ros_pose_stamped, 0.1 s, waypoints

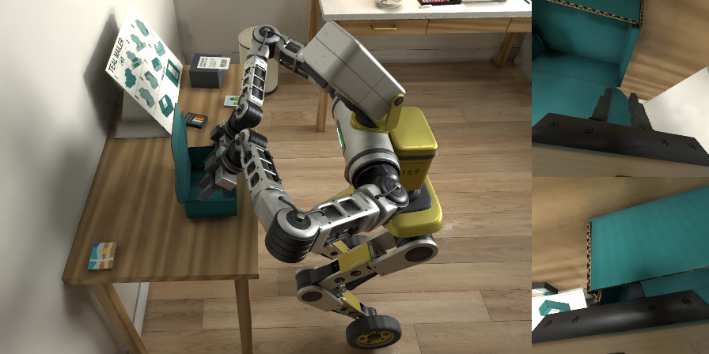R 483 -112 33, 64 1 -77, -1 100 1, 22. L 482 96 117, 63 -1 -77, 0 100 -1, 30. Base. Camera 357 860 985, -4 -68 -73, -100 6 0
right_pose: {position: {x: 0.4825, y: -0.1120, z: 0.0334}, orientation: {x: -0.003, y: 0.941, z: 0.006, w: 0.339}}
right_gripper: {position: 0.0218}
left_pose: {position: {x: 0.4817, y: 0.0961, z: 0.1169}, orientation: {x: -0.001, y: 0.942, z: -0.006, w: 0.337}}
left_gripper: {position: 0.0300}
base: {forward: 0.0000, left: 0.0000, turn_left: 0.000}

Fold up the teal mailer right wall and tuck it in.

right_pose: {position: {x: 0.4832, y: -0.1126, z: 0.0297}, orientation: {x: -0.004, y: 0.943, z: 0.005, w: 0.334}}
right_gripper: {position: 0.0159}
left_pose: {position: {x: 0.4823, y: 0.0959, z: 0.1162}, orientation: {x: -0.002, y: 0.942, z: -0.001, w: 0.336}}
